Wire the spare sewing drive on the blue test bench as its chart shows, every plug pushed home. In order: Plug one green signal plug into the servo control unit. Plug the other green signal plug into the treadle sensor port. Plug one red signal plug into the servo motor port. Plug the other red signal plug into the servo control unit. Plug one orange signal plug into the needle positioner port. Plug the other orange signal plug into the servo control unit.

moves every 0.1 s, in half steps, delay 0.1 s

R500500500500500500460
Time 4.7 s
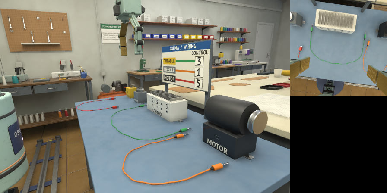C515 R484503445500600500544500410176e400342414

R506506498500500500460
R514516492500500500460
R531536483500500500460
R547552475501500498460
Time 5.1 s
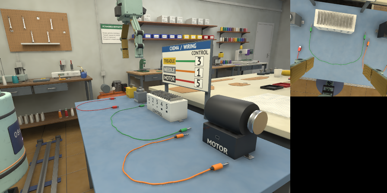C515 R486505444500600500544500410149e402342414

R560566469501500498460
R565572465501500496460
R569576464501500496460
R569576464500500494461
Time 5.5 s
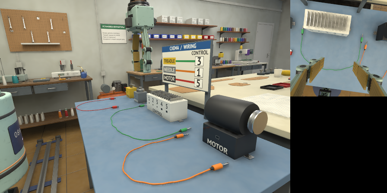C515 R497517439500600501544501410098e417349415

R571574464500500494500
R569574464500498494500
R568574462500498492500
R571576464502500491500
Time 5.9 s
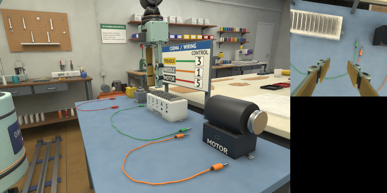C515 R513535431501600502544501410059e434359413

R569576464
R571576464500500494500
R567578465500500492500
R566578467502500491500
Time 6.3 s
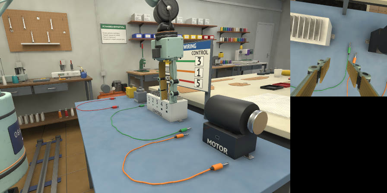C515 R527550423504600503545501410060e450372410

R558582469
R549582476500500494500
R533570483
R516552491
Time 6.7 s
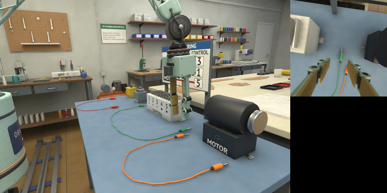C515 R537565418505600504545502410060e464385407

R505528496
hold
hold
hold
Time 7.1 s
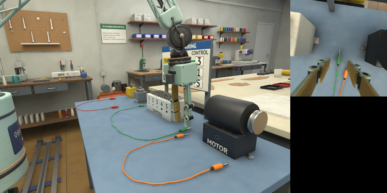C515 R539573417507600504544501410060e468390406

R501502502499500498476
R501510502
R503522503500502500500
R502538501
